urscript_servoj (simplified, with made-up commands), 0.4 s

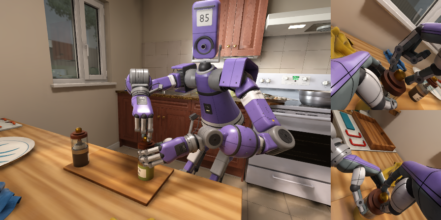R joints 106 6 -66 72 70 -68 -2, 583 134 164, 1 2 -100, 47 88 2, 12, tips 9 28 125, 22 66 126, 7 44 70, -10 42 62. L joints 44 43 -23 110 40 -27 84, 583 138 114, 37 -86 -34, -92 -40 0, 51, tips 15 -13 124, 21 -77 125, 4 -79 126, -13 -77 121. Torso joints 372. Base. Camera 871 561 368, -64 -74 -21, -76 65 3
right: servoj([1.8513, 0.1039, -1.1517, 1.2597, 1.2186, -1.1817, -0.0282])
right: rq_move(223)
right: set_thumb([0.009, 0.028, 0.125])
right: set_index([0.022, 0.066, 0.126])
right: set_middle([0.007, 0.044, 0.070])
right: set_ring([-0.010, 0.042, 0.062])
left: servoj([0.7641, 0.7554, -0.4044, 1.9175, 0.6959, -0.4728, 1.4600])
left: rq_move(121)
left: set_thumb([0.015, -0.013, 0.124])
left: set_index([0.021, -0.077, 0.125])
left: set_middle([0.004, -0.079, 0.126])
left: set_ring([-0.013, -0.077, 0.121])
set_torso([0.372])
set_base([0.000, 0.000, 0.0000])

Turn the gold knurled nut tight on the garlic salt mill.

right: rq_move(255)
right: set_thumb([0.012, 0.048, 0.123])
right: set_index([0.023, 0.046, 0.121])
left: servoj([0.7637, 0.7555, -0.4039, 1.9179, 0.6967, -0.4739, 1.4613])
left: rq_move(159)
left: set_thumb([0.018, -0.056, 0.111])
left: set_index([0.020, -0.053, 0.119])
left: set_middle([0.005, -0.064, 0.122])
left: set_ring([-0.012, -0.070, 0.120])
